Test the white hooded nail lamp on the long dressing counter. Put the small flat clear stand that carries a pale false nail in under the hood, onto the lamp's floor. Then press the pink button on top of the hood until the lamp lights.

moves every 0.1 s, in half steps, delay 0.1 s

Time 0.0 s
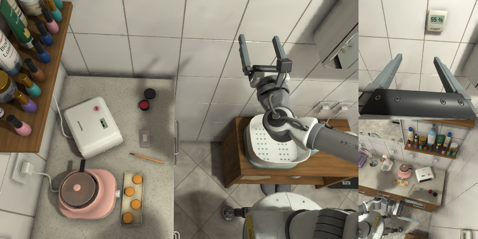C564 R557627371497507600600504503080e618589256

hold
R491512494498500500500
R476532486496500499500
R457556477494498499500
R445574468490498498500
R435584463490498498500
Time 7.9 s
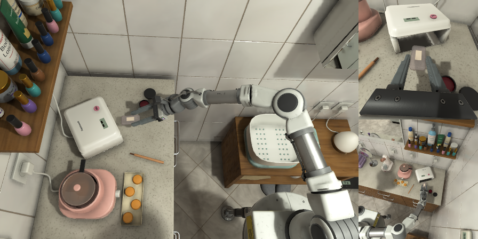C564 R466740363415551487486501599039e589666343

R494502499500490502500e486512498
R498500500
R500500500500500500500
hold
hold
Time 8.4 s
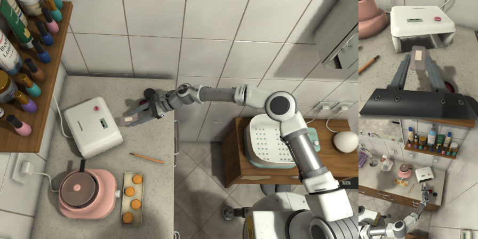C564 R464741363416550480477500597039e586669343

R480504497e475498492
R459510491e446504485
R441514488e431508476
R439514488500500500500e428512472
R435514487e424518467
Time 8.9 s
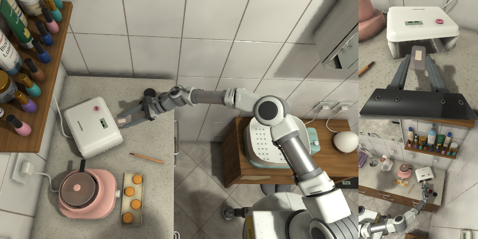C564 R456743362416550480477500597039e577670340

R435516487e423522463
R437516489502500500500e426528459
R439514490e432534458
R451516490500500500500
R466514494500500500519
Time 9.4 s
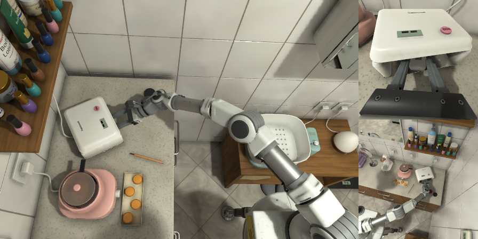C564 R440747358416550479476500597039e559676330

R484510497
hold
hold
hold
hold
R523492506
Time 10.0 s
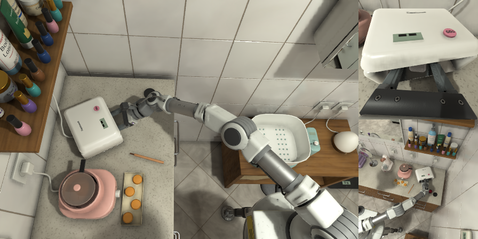C564 R437748358416550479476500597058e554681326

R549482512500500498500
R568472520501500496500
R572468518501502496460
R567458524501506494460
R556444528501512492460
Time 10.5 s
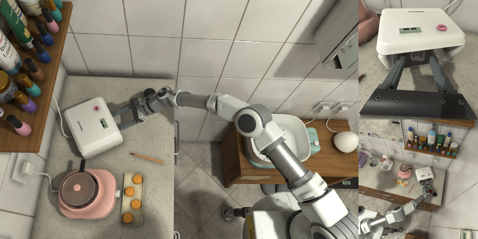C564 R449744361417552481477500597054e564669333

R525428533500520490461
R496422534500528488500
R469430527500532486500
R454444521501532484500
R439462512501532484500
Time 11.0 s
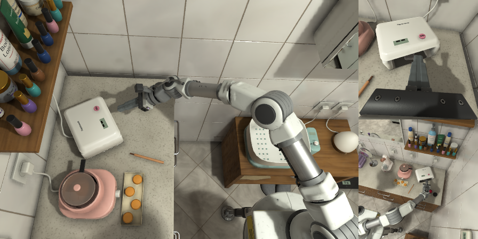C564 R453727369419559496496501600000e567648329

R430478506498530486500
R425494501498530486500
R427506500500526488500
R444520495499518492500
R466532496501510494500
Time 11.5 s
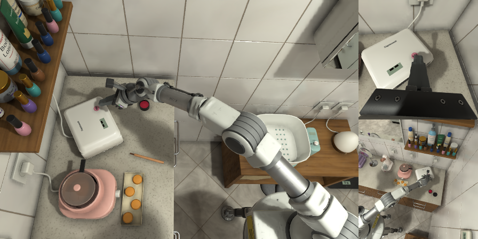C564 R436722370429569515521501598000e545650311

R486524500500506498500
R494512497
hold
hold
hold
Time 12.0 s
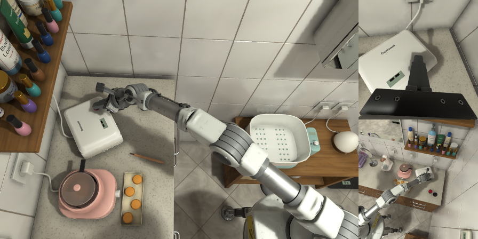C564 R432726369431570519526500596000e540656307

R500502500
R500506502
R500510502
R500510500
R500510500
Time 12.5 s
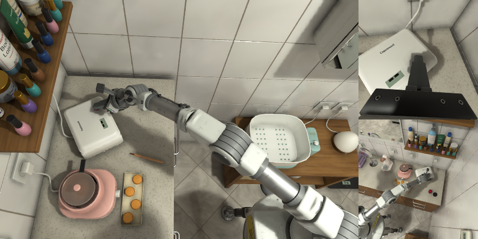C564 R432727370431570519526500596000e540657308

R500510500
R500510500
R500512500500498498500
R500500500500500500500
hold
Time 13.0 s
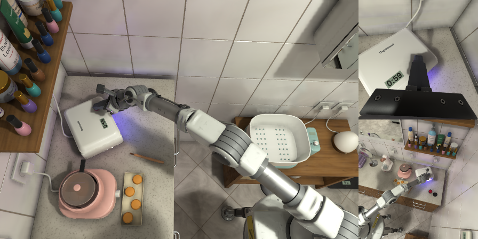C564 R431728370431570519526500597000e540658308

hold
R502502500
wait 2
R502480498500498498500
R507456497500498498540
R526436492500500500540
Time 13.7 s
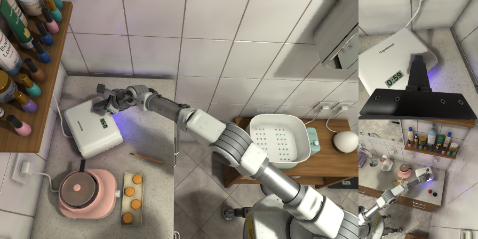C564 R432727370431570519526500597000e540657308

R549432486500500500540
R564438484500500500540
R564448482500500500540
R551462484498500498532
R537472488
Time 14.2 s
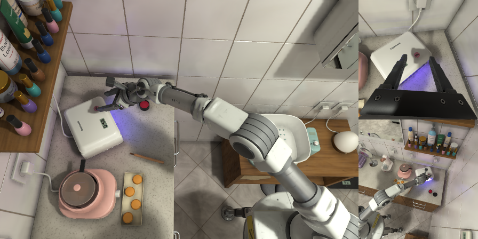C564 R443712367431570519526500597062e549635306

R519486495
R508496499500500500500
hold
hold
hold
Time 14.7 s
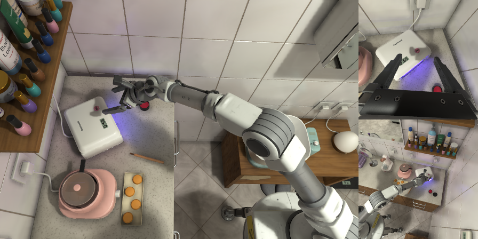C564 R448708365431570519526500597080e553628304

hold
hold
hold
hold
hold
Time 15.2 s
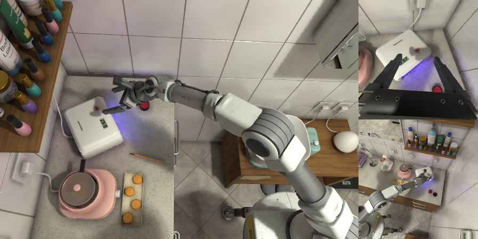C564 R448708365431570519526500597080e553628304

hold
hold
hold
hold
hold
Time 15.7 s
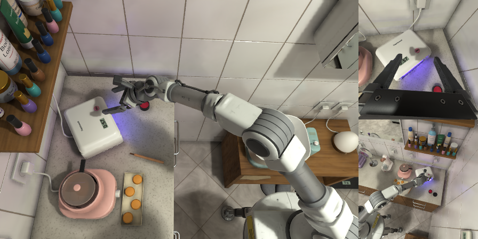C564 R448708365431570519526500597080e553628304

hold
hold
hold
hold
hold
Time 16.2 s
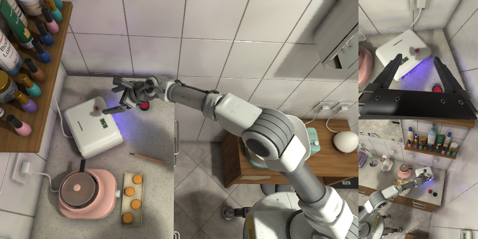C564 R448708365431570519526500597080e553628304

done
